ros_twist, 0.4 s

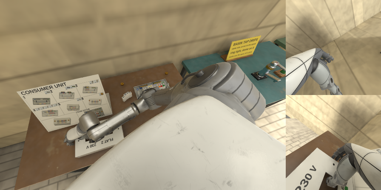R 450 144 36, 4 10 -99, 43 90 11, 67, tips 12 12 134, 25 94 136, 6 96 135, -11 96 131. L 379 540 670, 84 -53 7, -54 -84 7, 104, tips 9 10 133, 25 -112 135, 6 -113 135, -11 -113 131. Base. Head -43 58. Camera 101 -45 759, 38 -36 -85, -69 -73 0

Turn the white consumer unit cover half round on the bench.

right_twist: {linear: {x: 0.000, y: 0.001, z: -0.011}, angular: {x: 0.00, y: 0.00, z: 0.00}}
right_gripper: {position: 0.072}
right_thumb: {thumb_x: 0.000, thumb_y: -0.001, thumb_z: 0.000}
right_index: {index_x: 0.000, index_y: -0.002, index_z: 0.000}
right_middle: {middle_x: 0.000, middle_y: -0.001, middle_z: 0.000}
right_ring: {ring_x: 0.000, ring_y: -0.003, ring_z: 0.000}
left_twist: {linear: {x: 0.000, y: 0.000, z: 0.000}, angular: {x: 0.00, y: 0.00, z: 0.00}}
left_gripper: {position: 0.104}
left_thumb: {thumb_x: 0.000, thumb_y: 0.000, thumb_z: 0.000}
left_index: {index_x: 0.000, index_y: 0.000, index_z: 0.000}
left_middle: {middle_x: 0.000, middle_y: 0.000, middle_z: 0.000}
left_ring: {ring_x: 0.000, ring_y: 0.000, ring_z: 0.000}
cmd_vel: {linear: {x: 0.000, y: 0.000}, angular: {z: 0.000}}
head: {pan: 0.00, tilt: 0.00}
